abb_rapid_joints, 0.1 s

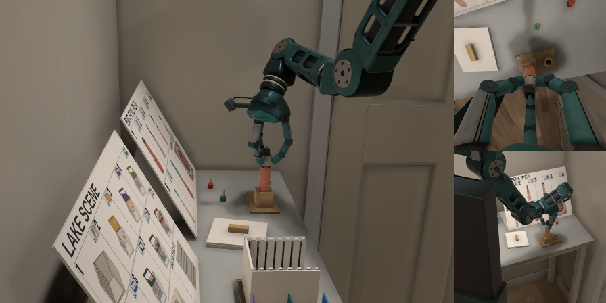R joints 29 24 73 38 -112 74, 463 -139 132, 0 0 -100, -5 -100 0, 24, tips 0 -21 152, 17 10 153, -17 10 153. Torso joints 830. Base. Camera -128 834 511, 56 -77 -31, -80 -59 3
MoveAbsJ [28.9,23.9,73.1,38.4,-112.0,73.8], vmax, fine, tool0;
g_MoveTo 23.6;
Set_thumb [0.0,-20.7,152.5];
Set_index [16.9,9.7,152.5];
Set_middle [-17.4,10.0,152.6];
Set_torso [829.7];
Set_base [0.0,0.0,0.0];

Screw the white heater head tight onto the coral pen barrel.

MoveAbsJ [29.7,20.9,77.9,40.4,-105.4,85.3], vmax, fine, tool0;
g_MoveTo 7.7;
Set_thumb [0.0,-18.7,151.5];
Set_index [14.9,8.7,151.5];
Set_middle [-13.9,7.3,152.5];
Set_base [0.1,0.0,0.0];
